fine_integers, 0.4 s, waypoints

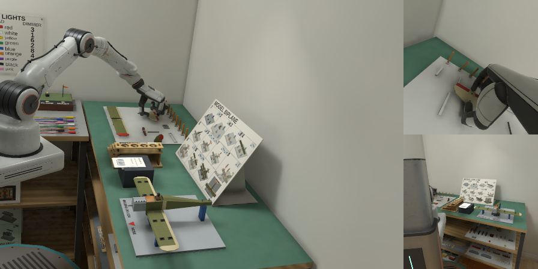R 863 140 17, 9 -4 -100, 81 -58 10, 21, tips 24 37 155, 24 95 157, 9 64 90, -15 61 80, -31 59 73. Base. Camera -599 -1291 793, 74 56 -38, 64 -75 16
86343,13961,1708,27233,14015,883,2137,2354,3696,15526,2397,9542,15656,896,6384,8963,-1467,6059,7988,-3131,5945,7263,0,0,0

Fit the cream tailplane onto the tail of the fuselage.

83347,11448,2010,27773,15129,538,586,2398,4586,15222,2522,8736,15356,894,6397,9011,-1510,6104,7949,-3072,5940,7253,-2,1,6
